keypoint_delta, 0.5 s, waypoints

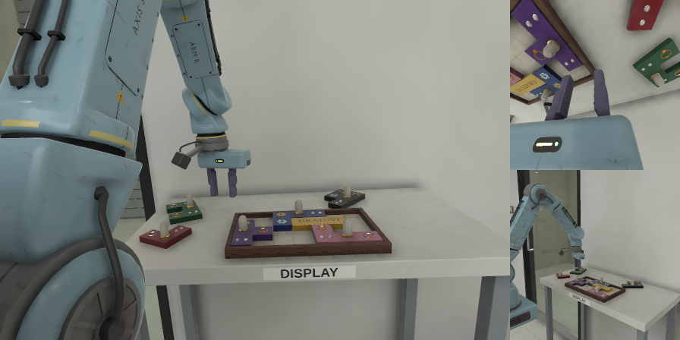R -94 186 622, 0 100 0, -94 0 33, 33. Camera 284, -1 23 97, 100 6 0

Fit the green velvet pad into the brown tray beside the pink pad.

R389516615497501494501501503
